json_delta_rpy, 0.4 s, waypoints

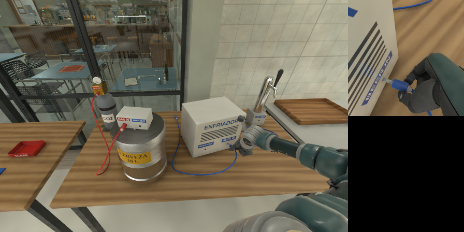R 284 -670 52, 54 15 -83, -35 -86 -38, 0, tips 16 40 123, 16 55 124, 7 45 62, -10 43 56, -22 42 51. Base. Head -44 36. Camera 113 -68 667, 58 -56 -59, -70 -72 0

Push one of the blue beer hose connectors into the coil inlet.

{"arm": {"position": {"x": 4.1, "y": 2.0, "z": 6.1}, "rotation": {"roll": -0.1, "pitch": -0.1, "yaw": 0.1}, "thumb": {"thumb_x": 3.9, "thumb_y": 28.2, "thumb_z": -14.6}, "index": {"index_x": 6.1, "index_y": -30.1, "index_z": -17.0}, "middle": {"middle_x": -0.1, "middle_y": -0.6, "middle_z": 0.7}, "ring": {"ring_x": -0.2, "ring_y": 0.3, "ring_z": -0.4}, "little": {"little_x": 0.5, "little_y": 0.0, "little_z": 0.1}}, "base": {"forward": 0.1, "left": -0.1, "turn_left": 0.0}}
